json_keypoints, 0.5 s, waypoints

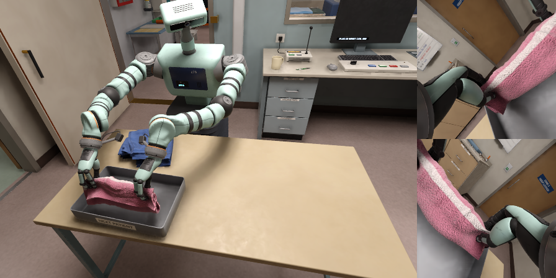R 784 -122 122, 19 2 -98, 98 10 19, 7, tips 13 25 105, 18 44 106, 3 45 106. L 785 62 121, 19 -3 -98, -97 11 -20, 6, tips 15 -32 103, 18 -52 105, 3 -50 106. Base. Camera 1165 378 653, -77 -22 -60, -24 97 -5
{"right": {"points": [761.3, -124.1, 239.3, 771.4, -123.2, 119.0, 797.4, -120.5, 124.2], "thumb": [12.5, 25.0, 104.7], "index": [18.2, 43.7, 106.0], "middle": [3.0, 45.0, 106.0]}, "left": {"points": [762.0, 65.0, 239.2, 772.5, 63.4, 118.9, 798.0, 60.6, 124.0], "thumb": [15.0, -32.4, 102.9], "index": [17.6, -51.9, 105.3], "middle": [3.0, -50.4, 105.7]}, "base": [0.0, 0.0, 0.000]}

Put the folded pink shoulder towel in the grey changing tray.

{"right": {"points": [763.1, -124.0, 220.8, 777.9, -123.2, 101.3, 797.4, -121.2, 105.4], "thumb": [19.0, 69.9, 77.4], "index": [13.1, 11.2, 84.9], "middle": [4.9, 27.9, 95.7]}, "left": {"points": [763.5, 65.2, 220.0, 778.5, 63.3, 100.6, 797.9, 61.1, 104.7], "thumb": [19.1, -69.1, 78.9], "index": [16.3, -23.3, 90.0], "middle": [4.3, -33.3, 96.6]}, "base": [0.0, -0.1, 0.000]}
